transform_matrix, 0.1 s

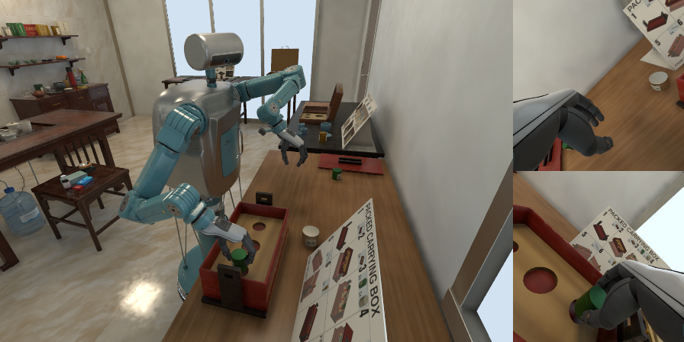R 341 -488 121, 17 1 -99, 99 0 17, 38, tips 15 19 125, 21 72 126, 4 71 125. L 414 -36 201, 0 0 -100, -100 2 0, 32, tips 15 -24 124, 21 -70 125, 4 -71 126. Base. Camera 543 -977 664, -25 85 -47, 96 27 -3
right matrix: 0.000 0.985 0.170 0.341 1.000 -0.001 0.006 -0.488 0.006 0.170 -0.985 0.121; gripper: 0.038; thumb: 0.015 0.019 0.125; index: 0.021 0.072 0.126; middle: 0.004 0.071 0.125
left matrix: -0.019 -1.000 -0.004 0.414 -1.000 0.019 0.004 -0.036 -0.004 0.004 -1.000 0.201; gripper: 0.032; thumb: 0.015 -0.024 0.124; index: 0.021 -0.070 0.125; middle: 0.004 -0.071 0.126
base: 0.000 0.000 0.000

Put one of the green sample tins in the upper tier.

right matrix: 0.000 0.986 0.169 0.341 1.000 -0.001 0.007 -0.487 0.007 0.169 -0.986 0.107; gripper: 0.023; thumb: 0.016 0.029 0.123; index: 0.020 0.065 0.124; middle: 0.004 0.068 0.124
left thumb: 0.015 -0.023 0.124
